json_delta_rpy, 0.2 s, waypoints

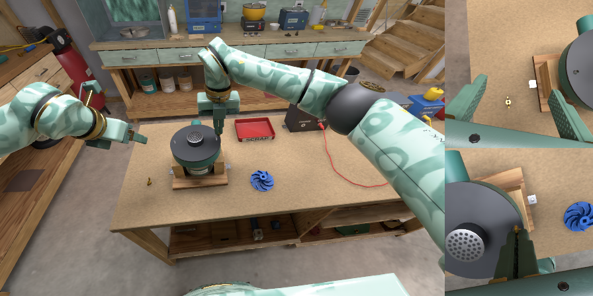R 531 -38 1044, 0 1 -100, -1 -100 -1, 2. L 502 220 1066, 52 -16 -84, -31 -95 -2, 78. Base. Head -6 49. Camera 128 -7 1419, 65 -7 -75, -10 -99 0

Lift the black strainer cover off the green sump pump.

{"right": {"position": {"x": 13.2, "y": -37.5, "z": 2.9}, "grip": 0.00}, "left": {"position": {"x": 6.0, "y": -56.3, "z": -1.7}, "rotation": {"roll": -0.5, "pitch": -0.5, "yaw": -6.5}}}
